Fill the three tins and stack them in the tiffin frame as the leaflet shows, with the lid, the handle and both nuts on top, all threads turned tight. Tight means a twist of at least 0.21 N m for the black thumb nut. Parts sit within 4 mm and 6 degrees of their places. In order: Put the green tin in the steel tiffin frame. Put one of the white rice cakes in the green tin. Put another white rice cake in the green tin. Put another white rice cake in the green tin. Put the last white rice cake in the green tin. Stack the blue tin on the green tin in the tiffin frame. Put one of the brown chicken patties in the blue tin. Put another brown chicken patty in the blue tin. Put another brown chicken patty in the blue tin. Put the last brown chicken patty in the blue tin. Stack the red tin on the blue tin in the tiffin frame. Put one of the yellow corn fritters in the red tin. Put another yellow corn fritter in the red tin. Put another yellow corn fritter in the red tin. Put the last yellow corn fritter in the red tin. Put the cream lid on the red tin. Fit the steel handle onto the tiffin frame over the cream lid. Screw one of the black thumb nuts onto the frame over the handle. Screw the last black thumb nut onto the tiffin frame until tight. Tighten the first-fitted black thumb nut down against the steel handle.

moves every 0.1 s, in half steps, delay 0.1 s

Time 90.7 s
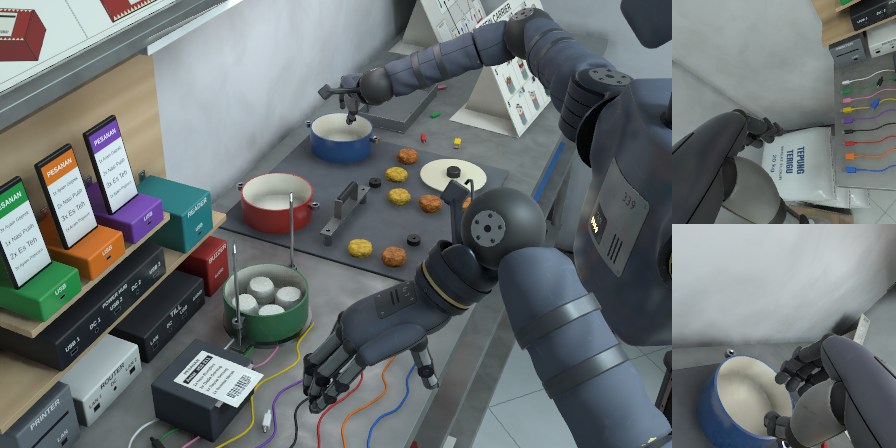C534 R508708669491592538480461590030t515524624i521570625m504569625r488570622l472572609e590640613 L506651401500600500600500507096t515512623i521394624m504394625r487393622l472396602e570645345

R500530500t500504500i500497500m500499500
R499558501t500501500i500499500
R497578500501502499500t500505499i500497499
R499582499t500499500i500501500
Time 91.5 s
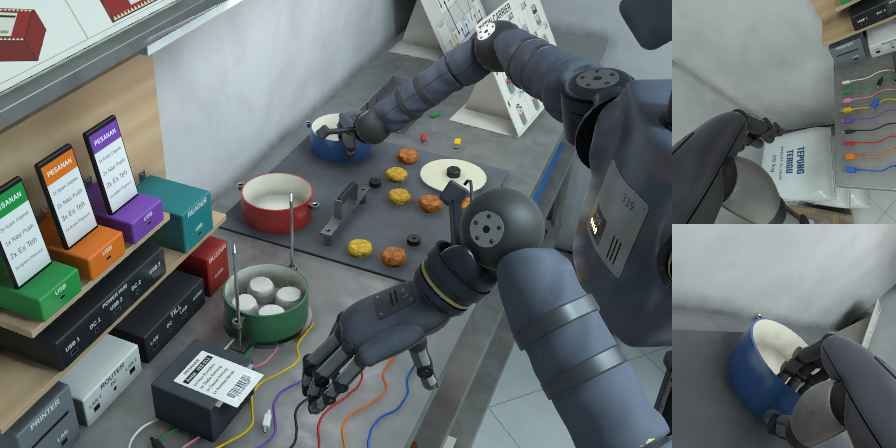C534 R508733669492592538481461590028t515526624i521569625m504568625r488569621l472571609e575646610 L506651401500600500600500507096t515512623i521394624m504394625r487393622l472396602e570645345

R501504499
R500500500
Rt500503500i500497500m500496500r500496500l500496500
Ri500496500r500495500l500495500
Rt500504500i500496500m500495500r500495500l500499500
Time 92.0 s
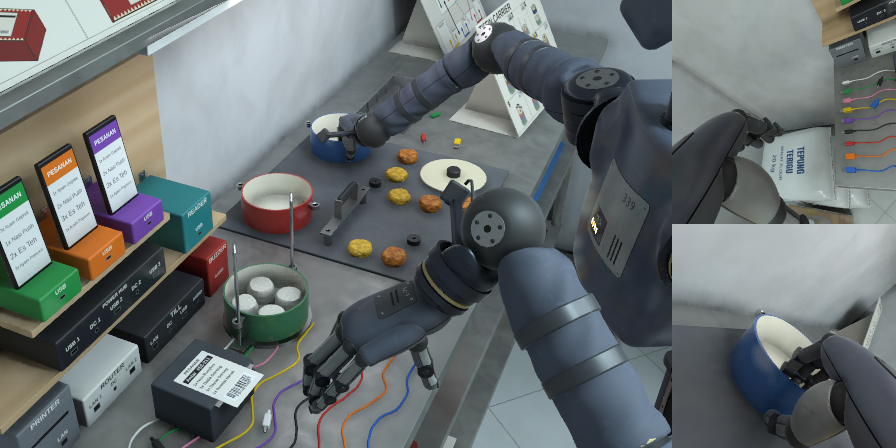C534 R508733669492592538480461590023t515528624i521566625m504565625r488565622l473569609e575646610 L506651401500600500600500507096t515512623i521394624m504394625r487393622l472396602e570645345

Rt500503500i500496500m500495500r500495500l500501500
Rt500503500i500496500m500495500r500495500
Rt500503500i500496500m500495500r500495500
Rt500503500i500496500m500495500r500495500
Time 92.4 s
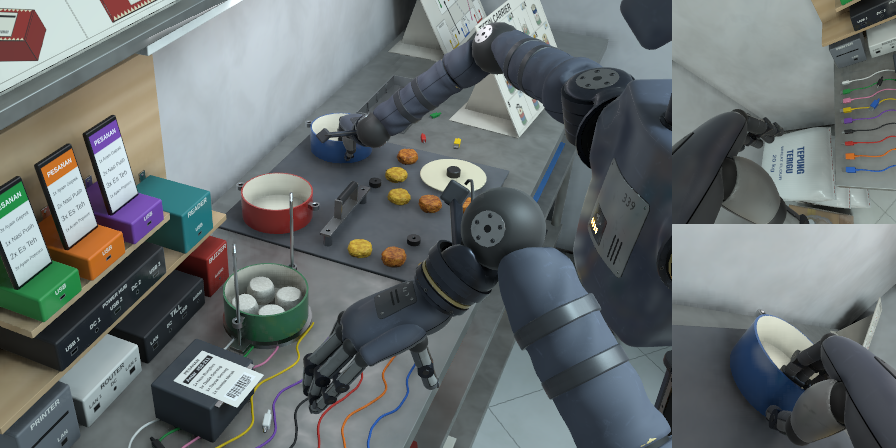C534 R508733669492592538480461590014t515531624i521561625m504559625r488559622l473570609e575646610 L506651401500600500600500507096t515512623i521394624m504394625r487393622l472396602e570645345

Rt500503500i500496500m500495500r500495500
Rt500503500i500495500m500495500r500495500
Rt500503500i500495500m500495500r499500500
Rt500503500i500495500m500496500
